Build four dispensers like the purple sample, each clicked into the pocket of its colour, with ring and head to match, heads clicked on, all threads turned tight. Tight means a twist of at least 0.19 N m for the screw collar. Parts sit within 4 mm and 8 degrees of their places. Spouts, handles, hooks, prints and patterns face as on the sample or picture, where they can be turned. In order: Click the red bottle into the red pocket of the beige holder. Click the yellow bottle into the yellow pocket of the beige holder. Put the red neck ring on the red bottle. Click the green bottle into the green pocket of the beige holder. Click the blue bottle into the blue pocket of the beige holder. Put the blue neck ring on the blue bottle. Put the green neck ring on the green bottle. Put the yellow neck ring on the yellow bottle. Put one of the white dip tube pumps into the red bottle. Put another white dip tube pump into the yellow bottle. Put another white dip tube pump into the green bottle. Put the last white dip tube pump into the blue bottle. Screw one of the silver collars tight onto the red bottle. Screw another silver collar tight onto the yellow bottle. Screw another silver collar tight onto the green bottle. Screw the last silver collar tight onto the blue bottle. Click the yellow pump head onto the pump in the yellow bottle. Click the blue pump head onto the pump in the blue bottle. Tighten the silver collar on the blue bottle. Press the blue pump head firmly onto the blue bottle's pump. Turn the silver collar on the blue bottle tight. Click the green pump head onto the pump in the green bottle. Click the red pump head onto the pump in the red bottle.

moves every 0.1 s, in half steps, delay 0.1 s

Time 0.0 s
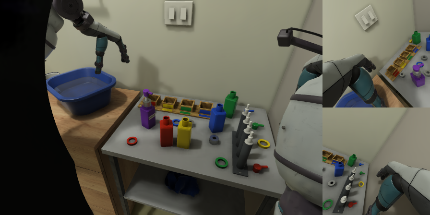C534 R584568342499600500559501581119t521486652i530630654m506630655e545605261 L451568424500600500441500419119t521513652i530370654m506370654e357566340

hold
B495502505
B484507518
B469514535
B457518547
B453519550
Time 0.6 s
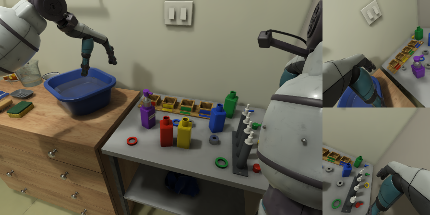C534 R572569346498600499553502585119t521486652i530630654m506630655e539605261 L434568418499600499446499416119t521513652i530370654m506370654e347566331

B459517544
B472512530
B489505513
hold
hold
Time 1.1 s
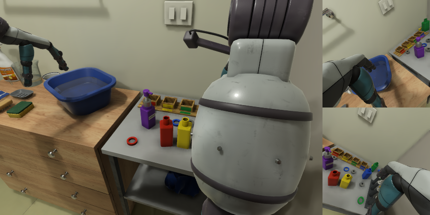C534 R544568346500600500544500590119t521486652i530630654m506630655e520605259 L399568403500600500456500410119t521514652i530370654m506370654e321566304

hold
hold
hold
hold
hold
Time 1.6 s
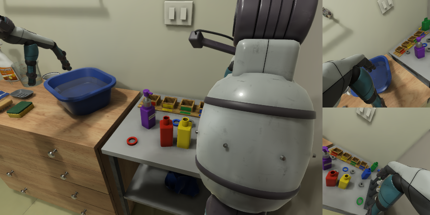C534 R544568346500600500544501590119t521486652i530630654m506630655e520605260 L399568403500600500456500410119t521514652i530370654m506370654e321566304

hold
hold
hold
R499510498e501508497 L499510498e493498499
R499534498498500501500e501528497 L499532498498500501500e481500498
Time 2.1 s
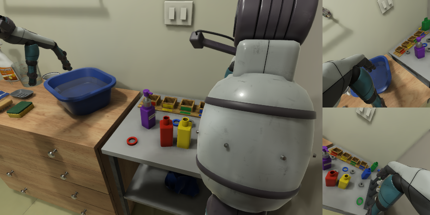C534 R545569346499600500544501590119t521486652i530630654m506630655e520605259 L400568403500600500456500410119t521514652i530370654m506370654e321566304

R499554498496500502500e470548512 L499552498496500502500e475510499
R500552500e420552538 L500552500e476518500
R499538503e401544552 L499540503e479520503
R496524502501500497500e424534554 L499526503504500498500e483518506
R500504500503500496500e457518540 L501506502e486506504
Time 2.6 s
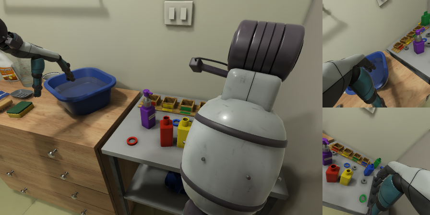C534 R545580346498600498543502590119t521486652i530630654m506630655e508615264 L399580403499600498456498410119t521514652i530370654m506370654e316568304

R503494501 L503494501e492498502
L503490501e498494501
Le498500496
hold
Rt500501500i500499500m500499500
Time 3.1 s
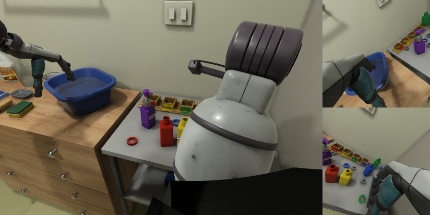C534 R545580346499600500544501590119t521486652i530630654m506630655e502617269 L400579403499600500456499410119t521514652i530370654m506370654e315569305

R490502498498502496500t500504501i500496501m500496500
R477506498495504494500t500507501i500493501m500492500e500508487
R455514495492508488500t500509501i500491501m500490500e498512472
R436518491491512482500t500510500i500490500m500489500e490516460
R415520480491516476500t500511500i500490500m500489500e477518451
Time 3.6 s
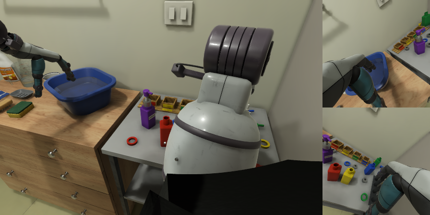C534 R539582345506600496547501588106t522495653i530620655m506621654e502618267 L400579404499600499456499410119t521514652i530370654m506370654e314569305

R401522469492518473500t500511500i500490500m500489500e464518444
R397524456493518472500t500511500i500490500m500489500e458518436
R402524447495516476500t500511500i500489500m500489500e456518430
R408528437497514479500t500511500i500489500m500489500e459516422
R416532431499514483500t500511500i500489500m500489500
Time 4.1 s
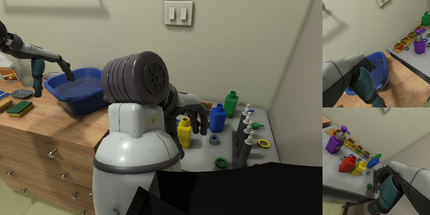C534 R515587335528595488560492580072t522512653i530604655m506604654e493623251 L400579404499600499456499410119t521514652i530370654m506370654e314569305

R425540427498514487500t500499500i500499500m500499500
R434548425498512492500t500510499i500493499m500496499
R442556424496510497500t500499500i500498500m500498500e485506399
R455552433496508500500t500504500i500495500m500495500
R479532461t500503500i500498500m500499500
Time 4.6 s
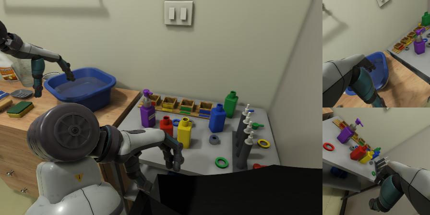C534 R496600314535592485567487573055t522520653i530594655m506595654e487626222 L400579403499600499456499410119t521514652i530370654m506370654e314569305

R495512489t501518497i500488498m500495499
Rt500501500i500499500m500499500
Rt500498500i500502500
Ri500506501
Le488484497
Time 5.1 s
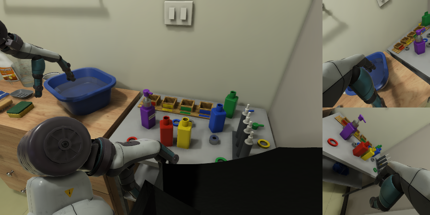C534 R495601312534592483568488573049t522524653i530592654m506593654e486626220 L400580404499600499456499410119t521514652i530370654m506370654e314569305

Le472458498
Le464440499
Le464436499
Rt500500501 Le469438499
Le473440499
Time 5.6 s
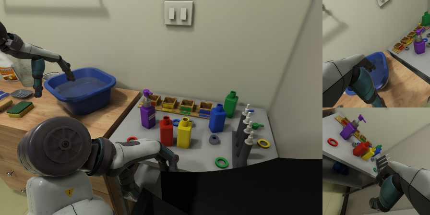C534 R496601312534592483568488573050t522523653i530593655m506593654e486626220 L400580403499600499456499410119t521514652i530370654m506370654e307555305

Le476442500
Le479444501
L500500500e481446502
R500500500 Le483448501
Le486452502
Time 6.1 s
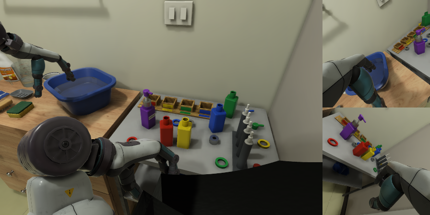C534 R496601312534592483568488573050t522523654i530593655m506593654e486626220 L400579403499600499456499410119t521514652i530370654m506370654e302543306

Le487456502
Le490460502
Le493462503
Le492464502
Le495466504
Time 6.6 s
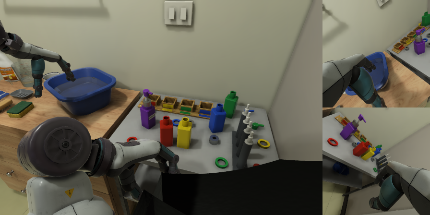C534 R496601312534592483568488573050t522523654i530593655m506593654e486626220 L400579404500600499456499410119t521514652i530370654m506370654e299529307

Le495468503
Le497472504
Le497472504
Le496474502
L500500500e496474502
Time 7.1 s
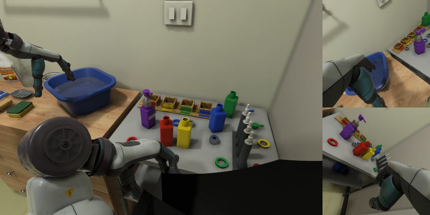C534 R496601312534592483568488573050t522523654i530593655m506593654e486626220 L400579403499600499456499410119t521514652i530370654m506370654e299523308

Le500478504
Le500480504
Le499480503
Le499482503
Le499482503
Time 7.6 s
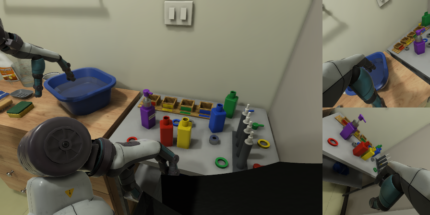C534 R496601312534592483568488573050t522523654i530593655m506593654e486626219 L400579403499600499456499410119t521514652i530370654m506370654e298518308

Le500480504
hold
Le499484503
Re503498496 Le501480502
hold
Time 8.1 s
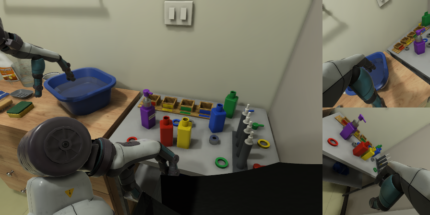C534 R496601312534592483568488573050t522523654i530593655m506593654e486626219 L400579403500600499456499410119t521514652i530370654m506370654e298513309

Re500504500 L502502499e501488502
hold
L500500500
hold
hold
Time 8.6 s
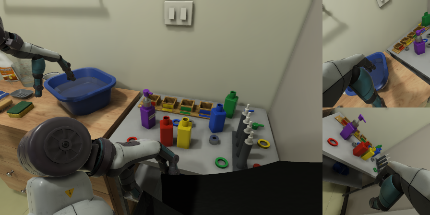C534 R496601312534592483568488573050t522523654i530593655m506593654e486626220 L400579404499600499456499410119t521514652i530370654m506370654e298510309

hold
L505494497t500497501i500503501m500503500
L515486495t500494501i500506501m500507500
L535480490t500491501i500509501m500510500e509506518
Re498504505 L557482484502498499500t500490501i500510500m500511500e514512533
L576488479t500489500i500510500m500511500e524506551
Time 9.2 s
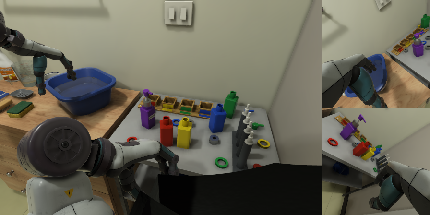C534 R495601312534592483568488573050t522523654i530593655m506593654e486626220 L405577402500600499456499410107t522506653i530379655m506378654e299511311

L589486478500496500500t500489500i500510500m500511500e533492564
L592496474498496501500t500490500i500511500m500511500e539480577
L594496473500496500500t500490500i500511500m500511500e545472581
L594500473500496500500t500489500i500511500m500511500e549466585
L594500473500496500500t500490500i500510500m500511500e557464588
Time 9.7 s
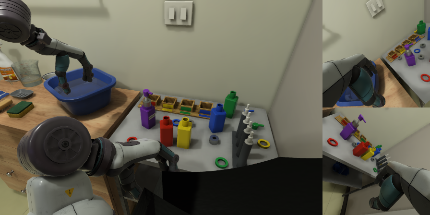C534 R496601312535592483568488573050t522523654i530593655m506593654e487626220 L430575395500600500460500408071t522488654i530397655m506397654e310507332

L592500474500496500500t500491500i500511500m500511500
L592502474500496500500t500491500i500511500m500511500
L592502474499496498500t500491500i500511500m500511500
L594504473499494498500t500491500i500506500m500505500
L594504473t500501500i500502500m500501500e599454582
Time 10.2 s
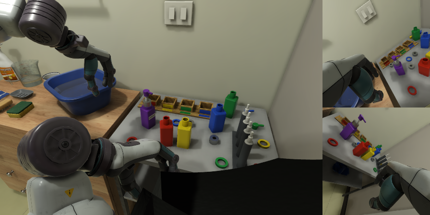C534 R496601312535592483568488573050t522523654i530593655m506593654e486626220 L451575389500600499464499407043t522476654i530412655m506412655e325499351

L594504473502496499500t500492498i500508498m500504499
L591504472500496500500t500499500i500502500m500502500
L593506472500496500500t500495500
L592508474500496500500t500492499i500503499m500502499
L592510474500496500500t501480495i500512497m500507498e618490553
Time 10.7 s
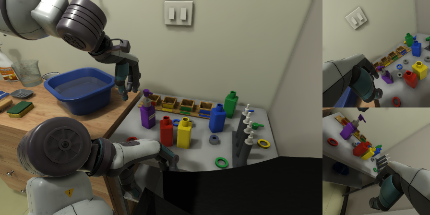C534 R496601312535592483568488573050t522523654i530593655m506593654e486626220 L475576382500600500468500405035t522471653i530416655m506415654e352489370

L591512472500496500500t499500500i500498500m500499500e617502546
L590514475500496500500t500506501
L586520475500496500500
L578524478t500505501m500499501
L554536483502498499500
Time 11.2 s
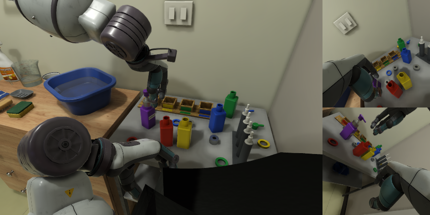C534 R496601312535592483568488573050t522523654i530593655m506593654e486626220 L498580376500600500471500404033t522468653i530415654m506414654e383488381

L527542492e541532512
L506540499
L498532501499500498500
L498518501
hold
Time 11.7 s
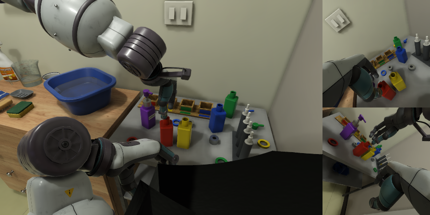C534 R495601312534592483568488573050t522523654i530593655m506593654e486626220 L503590374500600500472500404035t521470653i530415654m506415655e394493384

L502502499
hold
hold
hold
L500508500
L500514500498498501500
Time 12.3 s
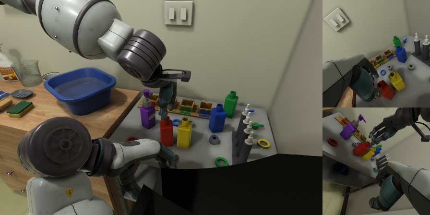C534 R496601312534592483568488573050t522523654i530593655m506593654e486626220 L503591374500600500472501404035t521470653i530415654m506415655e394494385

L500520500
L501520502
L501524502499500498500
L500526500
L498522501
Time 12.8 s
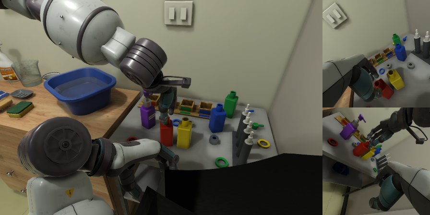C534 R496601312534592483568488573050t522523654i530593655m506593654e486626220 L504596374500600499473499404035t521470653i530415654m506415655e395496385

L500514500
hold
hold
hold
Lt500496500i500503500m500504500
Lt500494500i500504500m500506500
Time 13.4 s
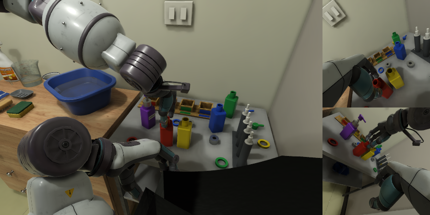C534 R496601312534592483568488573050t522523654i530593655m506593654e486626220 L503598374501600499473499404034t521470653i530415654m506415655e395498385

Li500504500
Lt500496500i500504500m500506500
Lt500496500i500504500m500506500
Li500504500m500506500
Lt500496500i500505500m500506499
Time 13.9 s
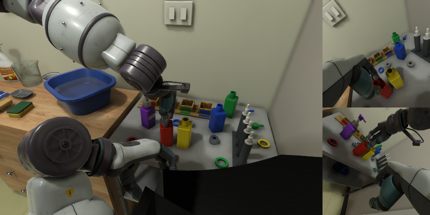C534 R496601312534592483568488573050t522523654i530593655m506593654e486626220 L503598374501600499473499404019t522462653i530421654m506424655e395498385

Lt500496500i500505500m500506499
Lt500501500i500502500m500500499
Lt500494498i500503499m500502499
Lt501487496i500506497m500503498
Lt501485495i500507497m500505498
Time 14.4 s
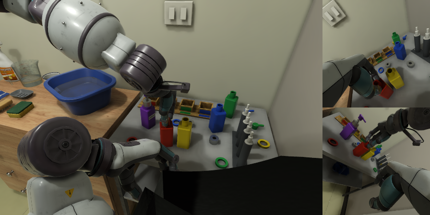C534 R496601312534592483568488573050t522523654i530593655m506593654e486626220 L503598374501600499473499404015t522461653i530424654m506427654e395498385

L500498500t501489497i500506498m500504499
L500486500500502500500
L500472504
L499454525500504500500i500507498e477474493
L500444551500508500500e460468490
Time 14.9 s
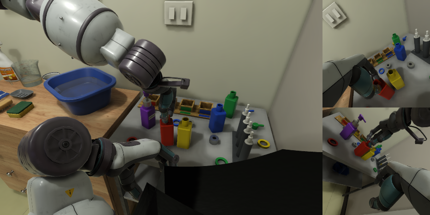C534 R496601312534592483568488573050t522523654i530593655m506593654e486626220 L504593376501600499471500404014t522460653i530424654m505427655e393495385

L499450578498512501500i499508498m501505498e456470487
L501462595500514500500t501488497i499509498e459476488
L501474604500514500500t501486496i499510497m501506497e464484490
L500478606500514500500t501485496e465492492
L496482608500516500500
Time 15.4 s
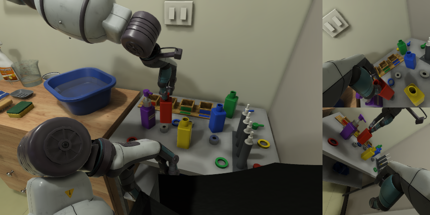C534 R496601312534592483568488573050t522523654i530593655m506593654e486626220 L504584400499600499460498408013t522460653i530424654m506428654e384489382

L490488609502516499500
L485488609501516497500
L477492606501516497500
L467498602502516499500e475508494
L458502598502514499500e471516494
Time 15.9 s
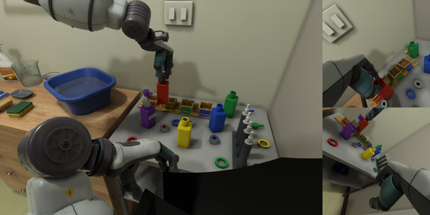C534 R496601312534592483568488573050t522523654i530593655m506593654e486626220 L499581427499600499447499415013t522460653i530425654m506428654e378489380

L450508581502512499500
L448512562501508497500
L458514538502506499500
L471518518500504500500
L487516506
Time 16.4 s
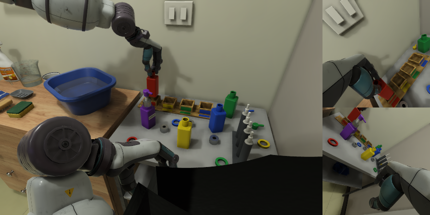C534 R495601312534592483568488573050t522523654i530593655m506593654e486626220 L488584441500600499441499419013t522460653i530425654m506428654e372491379

L496508502
L500502500
hold
L500500500
hold
L501502502
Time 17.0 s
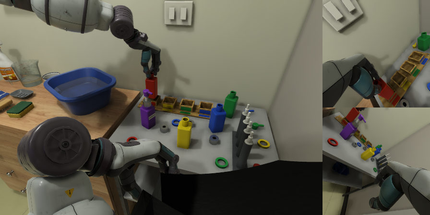C534 R496601312534592483568488573050t522523654i530593655m506593654e486626220 L487586441500600499440499420013t522460653i530425654m506428654e371492379

L501506506504500498500
L500514509e505498502
L501524506504500498500e512490503
L500530504e515492504
L503532501e511504504
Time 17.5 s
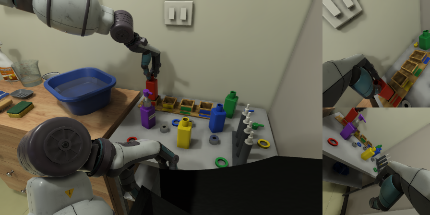C534 R496601312534592483568488573050t522523654i530593655m506593654e486626220 L487589443501600501440502420013t522460653i530425654m506428654e372492379

L500536500e506516504
L500528500e504514503
L498516501e501510502
L500508500
hold
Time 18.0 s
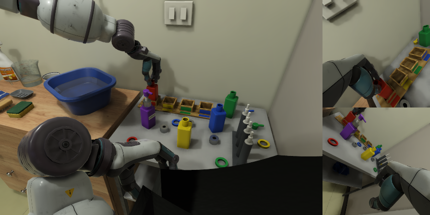C534 R496601312534592483568488573050t522523654i530593655m506593654e486626220 L487596443501600501440502420013t522460653i530425654m506428654e374494380

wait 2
L500502500
L500508500
L500512500
L500498500
Lm500504499
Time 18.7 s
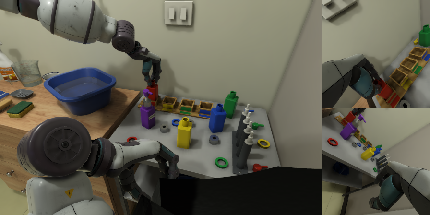C534 R496601312534592483568488573050t522523654i530593655m506593654e486626220 L488596443501600502440502420013t522460653i530425654m506428654e375494380

hold
hold
hold
hold
Lt501492498i500505499m500503499
Lt500501500i500501500m500501500
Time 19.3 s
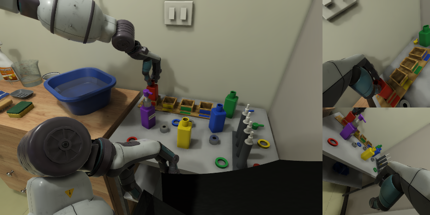C534 R496601312534592483568488573050t522523654i530593655m506593654e486626220 L488596443501600501440502420014t522460653i530424654m506427655e375494380

Li500499500m500499500
Lt500501500
Li500499500m500498500
Lt500501500i500499500m500498500
Lt500505500i500495500m500494500
Lt500510500i500490500m500488500
Lt500508500i500492500m500490500
Lt500504500i500497500
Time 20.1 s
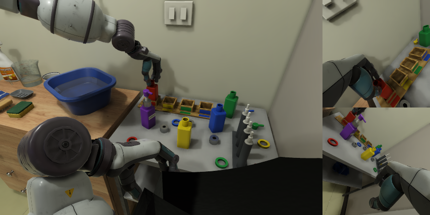C534 R496601312534592483568488573050t522523654i530593655m506593654e486626220 L488596443501600501440502420031t521468653i530416655m506418655e375494380

L500498500
L499486498t500499500i500501500
L502472495
L510462475500502500500
L523462449498504501500
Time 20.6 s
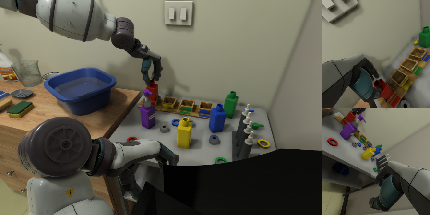C534 R496601312534592483568488573050t522523654i530593655m506593654e486626220 L488592443501600502440502420035t521470653i530415655m506414655e374491380

L535468424498506501500
L544478406498506501500e502488499
L547488398500506500500m500501499e512496503
L549492397500508500500e518496505
L549494397498508501500e528492507
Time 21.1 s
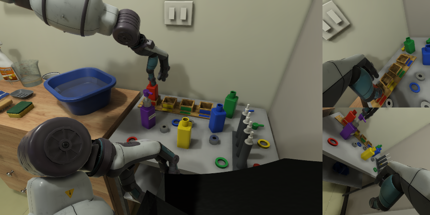C534 R496601312534592483568488573050t522523654i530593655m506593654e486626220 L498586421501600501437502423034t521469653i530415655m506415654e375488380

L548498395496508502500e533496509
L549498397498508501500
L549502397498508501500
L548506395498508501500
L547508398498508501500e554508512
